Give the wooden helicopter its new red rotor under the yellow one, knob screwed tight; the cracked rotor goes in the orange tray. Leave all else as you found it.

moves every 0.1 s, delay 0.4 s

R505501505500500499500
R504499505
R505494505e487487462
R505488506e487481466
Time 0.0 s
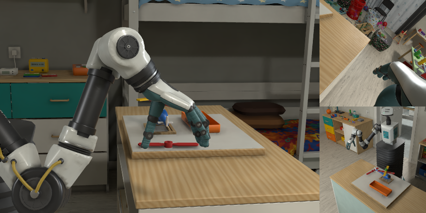C512 R512566464502600504597497522096t515488623i521606624m504606625r487607622l472604602e450586447

R504483506e485476469
R504480505e485473470
R504475504e488470470
R504474504e490470471
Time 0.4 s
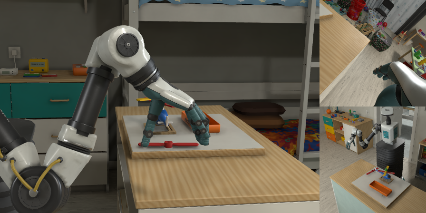C512 R512564463502600504597497523096t515488623i521606624m504606625r487607622l472604602e449585446

R504478504499501500500e489472471
R503482504e487474470
R502483504e486475468
R503481503e487474467
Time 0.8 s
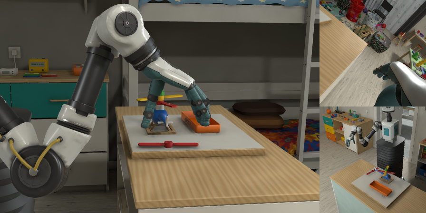C512 R512553464503600505597496523096t515488623i521606624m504606625r487607622l472604602e449575449

R503483503e486475466
R503482503e487475466
R504482504e487476466
R504481504e488475466
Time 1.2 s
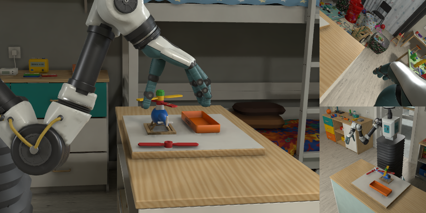C512 R512544464504600504597496522096t515488623i521606624m504606625r487607622l472604602e449566452

R504482504e487476465
R505482504e488476465
R505482504e487477465
R505482504e487477465
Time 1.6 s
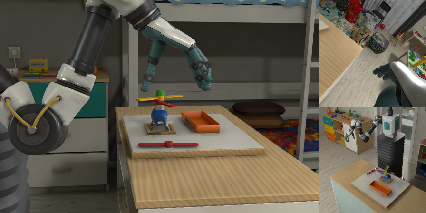C512 R512536464502600504597497522096t515488623i521606624m504606625r487607622l472604602e448556454

R504481504e488476464
R504482504e488476464
R504482504499500500500e489476464
R505482504e489476463
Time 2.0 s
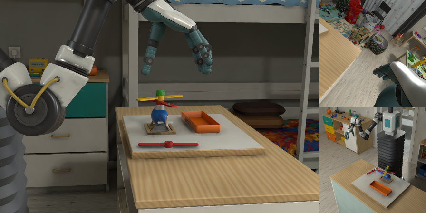C512 R512527464502600504597497522096t515488623i521606624m504606625r487607622l472604602e447547455

R505482504e489477462
R504484504e487479462
R504488504e485481461
R504493504e486487460
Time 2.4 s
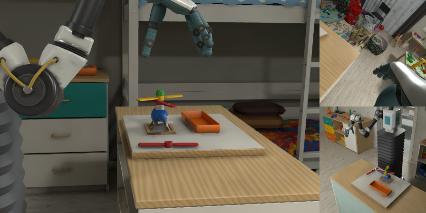C512 R512519464502600503597497523096t515488623i521606624m504606625r487607622l472604602e446538456

hold
R504502503
hold
hold
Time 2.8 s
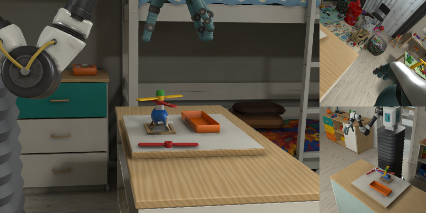C512 R512512464502600503597497523096t515488623i521606624m504606625r487607622l472604602e445530456

hold
R502509502503506497500
R500520499506511493500
R496532496510518488500
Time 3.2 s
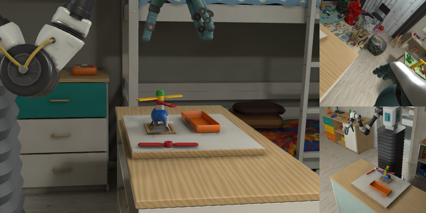C512 R512512464502600503597497523096t515488623i521606624m504606625r487607622l472604602e445529456

R493541494512523485500
R491546495512526482500
R491547495511528481500
R493540497507524484500
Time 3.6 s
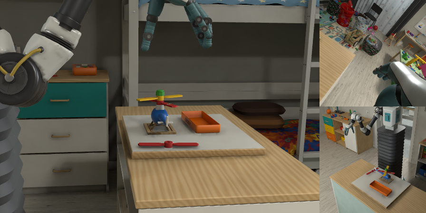C512 R511517462509599509599490511096t515488623i521606624m504606625r487607622l472604602e439533453

R495529499504517489500
R499516500502509494500
R501507500500504497500
R502502501
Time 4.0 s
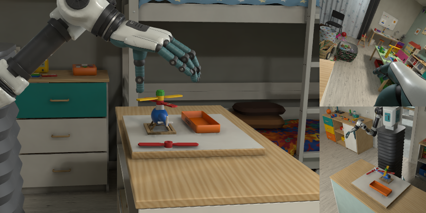C512 R507536458538591517590468470096t515488623i521606624m504606625r487607622l472604602e408547452

hold
hold
Rr500499500
Ri501500500m501500500r500482501l500495503
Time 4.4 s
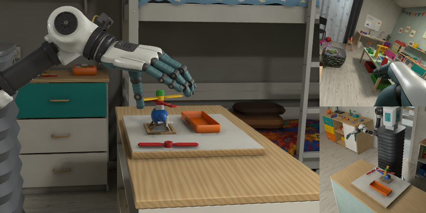C512 R507541457548587515583461459096t515488623i521606624m504606625r487607622l472604602e396549458

Ri502500500r501452490l503467506
Ri502500500m502500500r502438461l507440489
Rr502457450l507444460
Rl502472455
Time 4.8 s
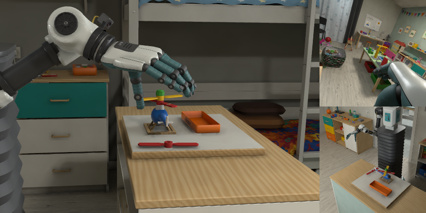C512 R507541458547587514583461459096t515488623i521606624m504606625r488605622l472604602e396549459

Rr501498481
Rl501500492
Rr500500495l501500496
Rr500500498 B501501504
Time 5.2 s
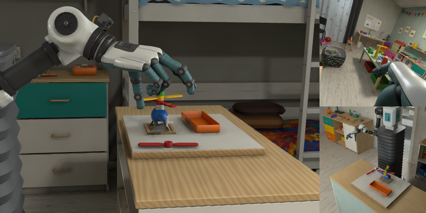C512 R507541457547587514583462459096t515488623i523606624m506606625r489540579l478538579e396549459

B503502512
Rl500500499 B505503523
B506504533
B508506542
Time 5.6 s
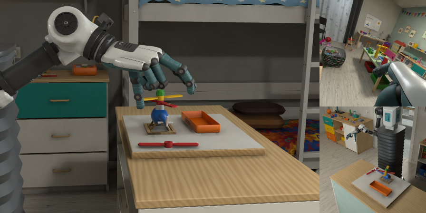C512 R507541458547587515583462460096t515488623i523606624m506606625r490540567l479539561e396549459

B510508550
B512509557
B513510564
B514510569
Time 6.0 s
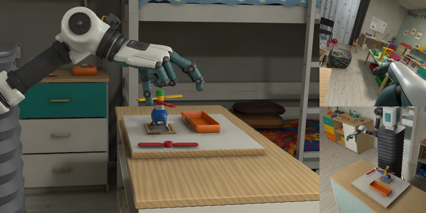C512 R512541469546587518586462466096t515488623i523606624m506606625r490540566l479539560e401549462

B515511574
B516512579
B516513582
B516513581
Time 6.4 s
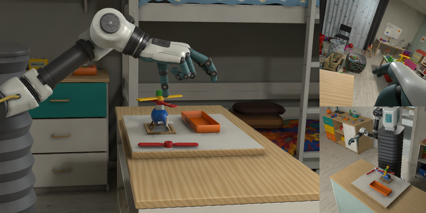C512 R522541499542587526591462482096t515488623i523606624m506606625r490540566l479539560e413549471

B516513582
B516512580
B515512578
B515511574
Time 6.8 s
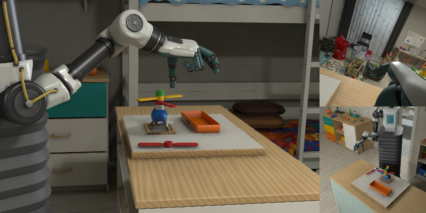C512 R526541539535587535592462503096t515488623i523606624m506606625r490540566l479539560e426549487

B514510569
B513510564
B511509556
B510507549
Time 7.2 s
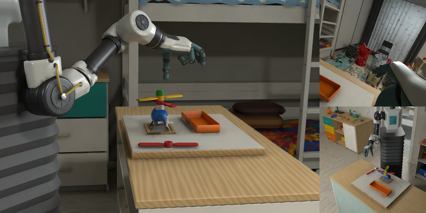C512 R521541580526587542589462525096t515488623i523606624m506606625r490540566l479539560e436549505

R498501502500500500500 B508506541
B506505532
B505503522
B504502514
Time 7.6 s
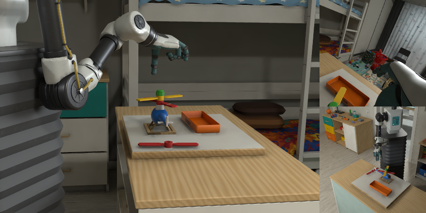C512 R510541610517587546583462541096t515488623i523606624m506606625r490540566l479539560e441549522

hold
hold
R503503503
hold
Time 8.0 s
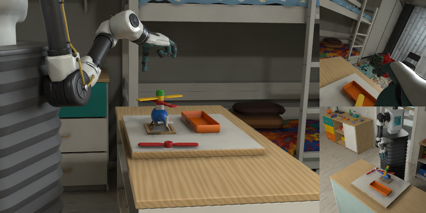C512 R502540622514587548579461548096t515488623i523606624m506606625r490540566l479539560e443549529

hold
hold
hold
hold
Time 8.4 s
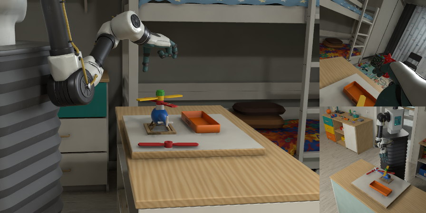C512 R503541623513587548579462548096t515488623i523606624m506606625r490540566l479539560e446549530

R499504504497504501500t500510501i501486501m500489500
R500508505493508502500t500512501i501485501m500488500
R500512506489513503500t500514501i500487500m500488500
R500516506485518505500t500512500i500489500m500488500
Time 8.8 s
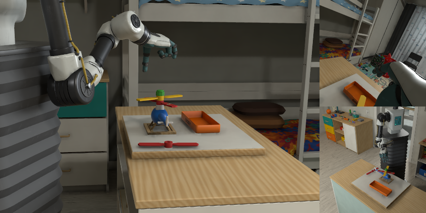C512 R503541624513587548579462548096t515488623i523606624m506606625r490540566l479539560e446549530

R501518506484522508500t500512500i500489500m500488500
R501519506484523510500t500511500i500495500m500488500
R502518505485523511500t500504500i500496500m500495500
R502516505487522512500t500503500m500496500
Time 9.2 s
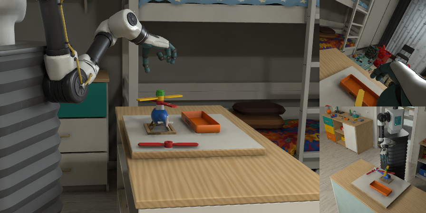C512 R503544624515592535586470541075t515502624i524589625m506593625r490540566l479539560e440549540

R501513504490518510500t500506500i500495500m500497500r500500499l500500499
R501510504493512507500t500502500i500499500m500499500r500501500l501500500
R500506503496506504500t500508499i500496499m500496499r500501499l500500499
R500502502499502501500t500498500i500501500m500501500r500500501l500500501
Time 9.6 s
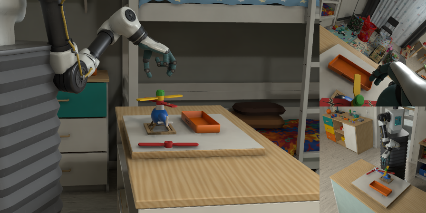C512 R503552625508599509599491514054t515512624i524581625m506581625r490540566l479539560e437545559

Ri500502500l500500501
Rl501500500
hold
hold
